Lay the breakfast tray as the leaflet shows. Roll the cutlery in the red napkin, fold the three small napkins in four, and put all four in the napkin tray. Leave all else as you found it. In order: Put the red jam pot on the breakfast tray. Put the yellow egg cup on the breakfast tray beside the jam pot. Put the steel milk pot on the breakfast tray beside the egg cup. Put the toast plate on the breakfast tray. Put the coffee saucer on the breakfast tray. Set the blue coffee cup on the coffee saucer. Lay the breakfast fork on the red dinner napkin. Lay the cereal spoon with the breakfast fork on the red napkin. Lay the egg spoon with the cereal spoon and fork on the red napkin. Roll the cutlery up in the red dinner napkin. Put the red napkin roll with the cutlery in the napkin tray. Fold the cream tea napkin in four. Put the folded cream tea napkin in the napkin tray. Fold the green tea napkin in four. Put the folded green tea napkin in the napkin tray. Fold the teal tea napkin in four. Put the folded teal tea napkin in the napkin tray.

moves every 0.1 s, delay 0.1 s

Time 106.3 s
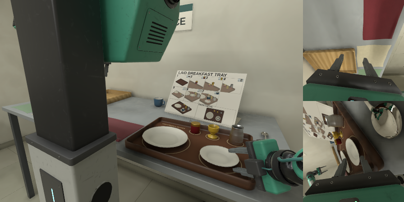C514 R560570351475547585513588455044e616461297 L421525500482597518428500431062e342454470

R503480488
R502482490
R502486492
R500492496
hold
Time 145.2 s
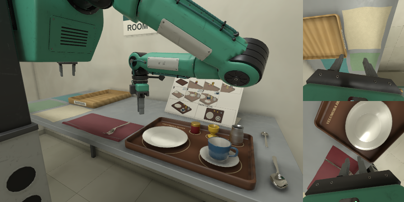C514 R491556413500600500520500402025e559499349 L363525515482597518428500431062e284454485

R529498483500518500500
R530498483500519499500
R529499483500519499500
R529499483500519500500
R529498483500519500500
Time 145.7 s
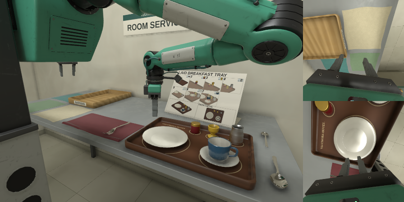C514 R506555404500600500486500401025e562483331 L363525515482597518428500431062e284454485

R529498483500519500500
R529498483500518500500
R528498483500518500500
R529498483501519499500
R529498483501519499500
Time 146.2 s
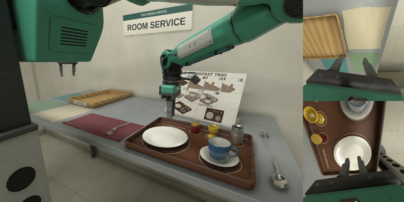C514 R521555396500600500454500411025e561465319 L363525515482597518428500431062e284454485

R528498483500519500500
R528499483500519500500
R528499483500518500500
R528499483500518500500
R528499483500518500503
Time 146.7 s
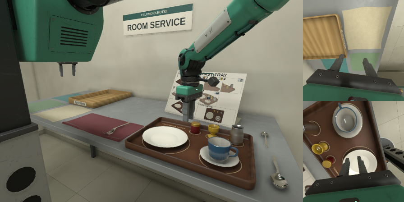C514 R536554387500600500426500432025e558449311 L363525514482597518428500431062e284454485

R528499483500519500500
R528499482500519500500
R528499482500519499500
R527499483500518499500
R528499483501519500500
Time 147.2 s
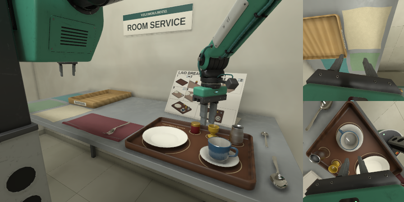C514 R551554378500600500408500461028e555438307 L363525514482597518428500431062e284454485

R528499483501519500500
R527499483500518500500
R527499483500518500500
R528499483500519499500e495495494
R528499483500519499500
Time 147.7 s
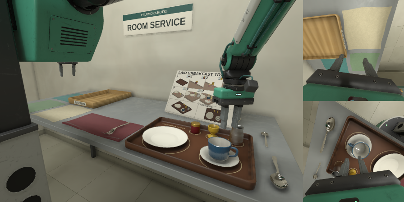C514 R567554368500600500400500498028e552433305 L363525514482597518428500431062e284454485

R528499482500519500500
R528499482500519500500
R527499483500518500500
R527499483500518500500
R527499483500519499500
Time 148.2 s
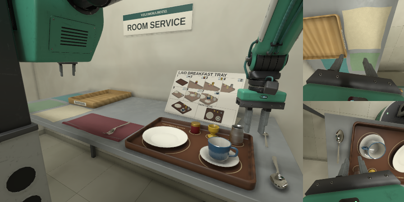C514 R581555360499600500404499529028e551431304 L363525514482597518428500431062e284454485

R527501483500518499503
R523509485500515500500
R518518488500512500500
R513524491500508499500
R509524493500505499500
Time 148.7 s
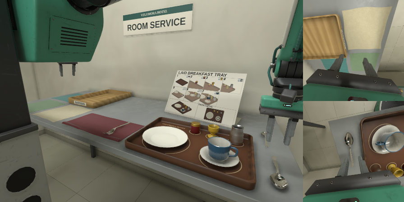C514 R592561353500600500415500552031e553436305 L363525514482597518428500431062e284454485

R506520494500504500500
R504514495500503500500
R501507497
hold
R499499500
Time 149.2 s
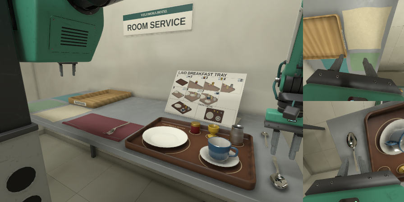C514 R594568351499600500417500556031e555440307 L363525514482597518428500431062e284454485

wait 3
R499498500
hold
hold
R499499500
hold
hold
R498507500500500499497
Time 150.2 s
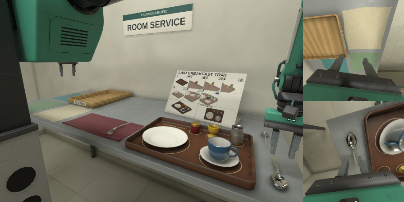C514 R594568352500600500417500556031e555440307 L363525514482597518428500431062e284454485

R498515501
R498520501
R499519501500501500500
R499517501
R499514499
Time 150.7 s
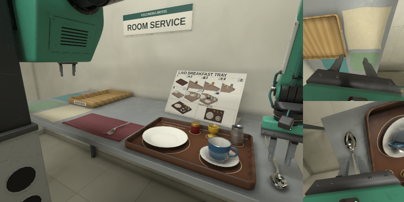C514 R594577353500600500417500556028e557447310 L363525514482597518428500431062e284454485

R498513499
R499511499
R499506500
hold
hold
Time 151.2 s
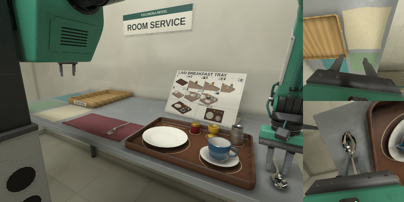C514 R593582353500600500417500556028e558451311 L363525514482597518428500431062e284454485

hold
R499499499500500500495
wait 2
R500499500500500499495
hold
R499499499500500500495
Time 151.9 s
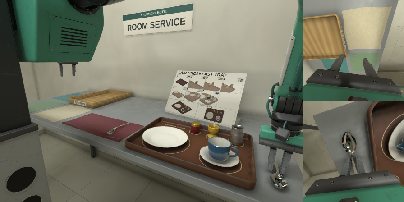C514 R593582353501600500418501557018e558451311 L363525514482597518428500431062e284454485

R499499499
R499499499500500500496
hold
R499499500500500500497
hold
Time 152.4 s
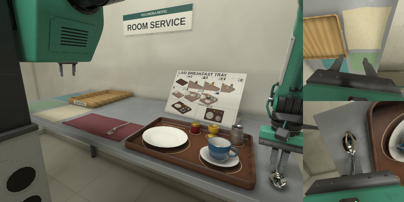C514 R593582352500600500417500556006e558451311 L363525514482597518428500431062e284454485

hold
hold
hold
R499490499
R499480499
R499469499
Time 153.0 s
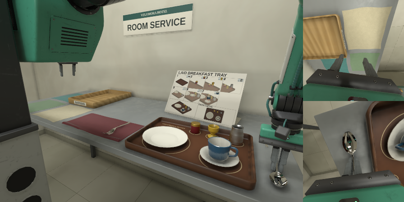C514 R594579352500600500417501556006e557448310 L363525514482597518428500431062e284454485

R498463500
R495459502
R490460504
R483466509e489478489
R475475513
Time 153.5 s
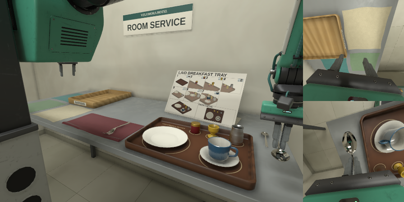C514 R590559354501600500417501556006e552434305 L363525514482597518428500431062e284454485

R466486518
R460494521500499500500
R457499523
R455500525
R454500525
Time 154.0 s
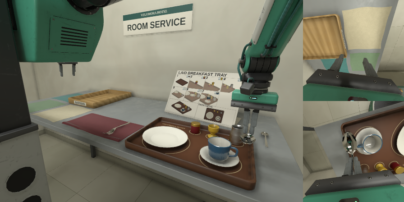C514 R570556366501600500417501556006e552432305 L363525514482597518428500431062e284454485

R453500524500499501500
R455499524
R456500524
R455500524
R454500524
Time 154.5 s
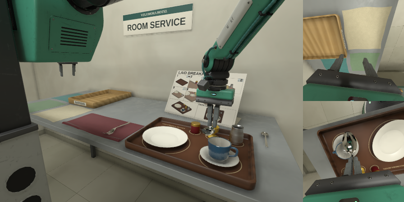C514 R547556379501600500416501555006e556441308 L363525514482597518428500431062e284454485

R455500524500499501500
R455500524
R455500524
R455500524
R455500524500499500500
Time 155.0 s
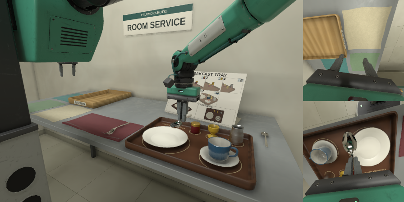C514 R523556393500600500416500554006e560462317 L363525514482597518428500431062e284454485

R455500524e505550532
R454500524
R455500524
R454500523500499500500
R455500524
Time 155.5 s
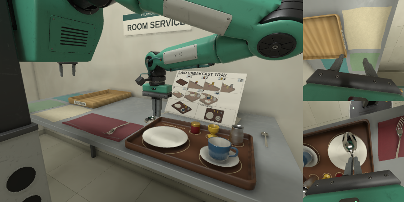C514 R500556406501600500415501553006e560490336 L363525515482597518428500431062e284454485

R456500524
R455500524e481546553
R455499524500499500500
R455499524
R455499523e477524559
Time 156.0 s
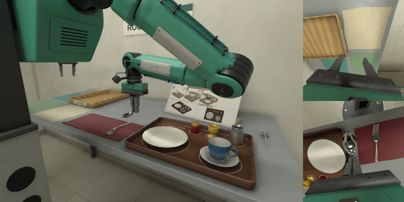C514 R477556420501600500415501552006e549514363 L363525515482597518428500431062e284454485

R456501523e483507567
R460504521e486498563
R465510518500499501500e483502548
R476518511e485507524
R487526505
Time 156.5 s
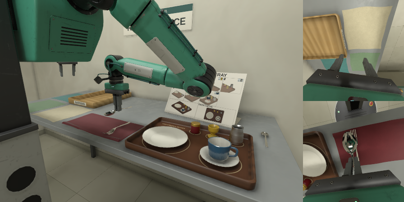C514 R458560431501600499414501552006e541518390 L363526515482597518428500431062e284454485

R496528500
R499527498
R500521498
R500515498
R500507499
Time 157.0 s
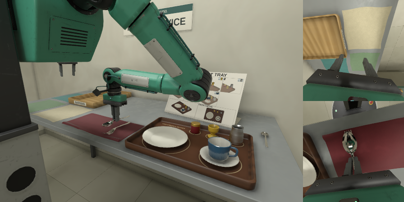C514 R456573431500600500414500552006e539521387 L363525515482597518428500431062e284454485

hold
R501499499
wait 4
R501500498
hold
hold
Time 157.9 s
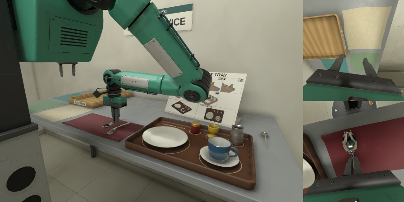C514 R456573431500600500414500552006e539521387 L363525515482597518428500431062e284454485

hold
R501503499
R501506499
R501509498
R501509498501500500500
R501508498
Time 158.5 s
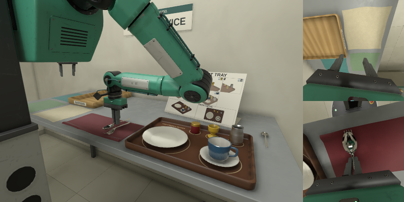C514 R457576431500600500414500552006e539522385 L363525515482597518428500431062e284454485

R501507498
R500505499
hold
R500499499
hold
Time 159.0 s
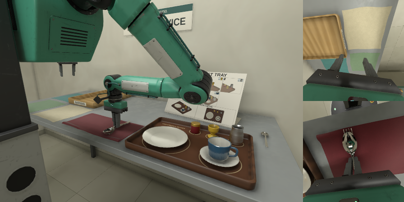C514 R457579431500600500414500552006e538522385 L363525515482597518428500431062e284454485

hold
hold
R501500499500500500516
hold
hold
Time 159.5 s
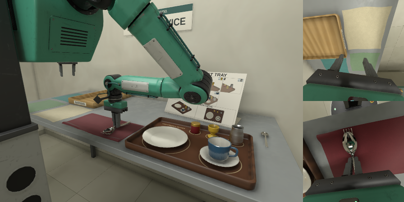C514 R457579431500600500414500552022e538522385 L363525515482597518428500431062e284454485

R500499498
hold
hold
hold
R500491499
R500483499
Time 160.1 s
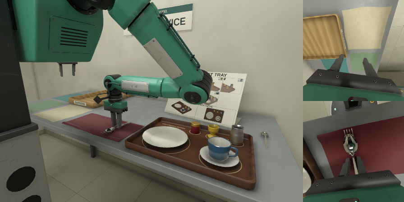C514 R457579430500600500414500552022e538522385 L363525515482597518428500431062e284454485

R500478500
R500477499
R500479499e503494509
R500485499
R500492499
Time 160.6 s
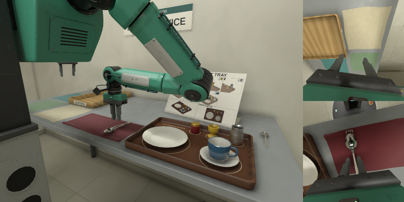C514 R457568430500600501414500552022e540520388 L363525515482597518428500431062e284454485

hold
R500499499
hold
R501498499
R504492498
R509484497500500500503
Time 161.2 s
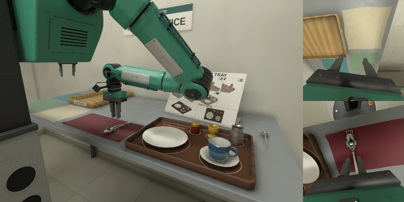C514 R457566430500600500414500552022e540519388 L363525515482597518428500431062e284454485

R515477496
R522474495
R533480492
R542489491
R548495490
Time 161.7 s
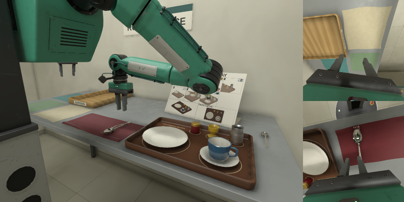C514 R471556428500600500414500552025e551510380 L363526515482597518428500431062e284454485

R550497490
R551499490e526464456
R551499490e522463457
R551499491e518464458
R551499491
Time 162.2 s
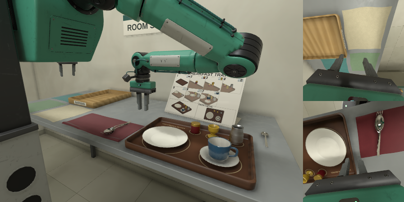C514 R495555423500600500414500551025e563491357 L363525515482597518428500431062e284454485

R550498490
R551499490501500500503
R550499490
R551499490
R551498490
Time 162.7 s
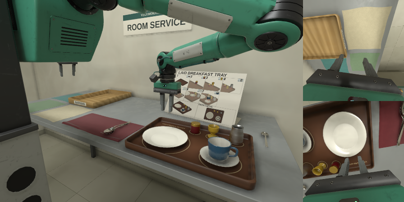C514 R522555418500600501414500551028e566476337 L363525514482597518428500431062e284454485

R551498491
R550499491
R550499490
R550498490
R549498490
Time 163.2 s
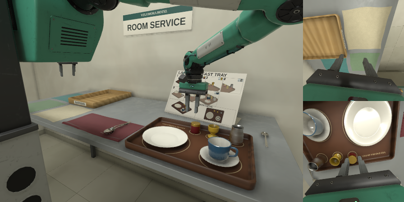C514 R548555413500600501414500551028e564466326 L363525515482597518428500431062e284454485

R550499490
R550499490
R550499490
R550498491
R549498491
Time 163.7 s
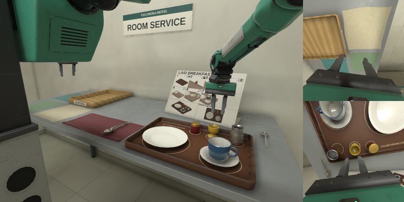C514 R575555408500600500414500551028e563462323 L363525514482597518428500431062e284454485

R549498491500500500503
R550499491
R549501492e503502509
R547506494
R544512497
